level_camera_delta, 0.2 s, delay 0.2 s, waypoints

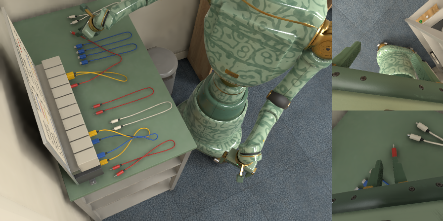R -313 1143 953, -67 70 22, 33 1 95, 22. L 386 1251 358, 0 100 0, -87 0 50, 110. Base. Camera 2041, 7 89 44, 100 -8 0

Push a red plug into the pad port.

R499507515501505500500 L501501500500500500500 B500500500
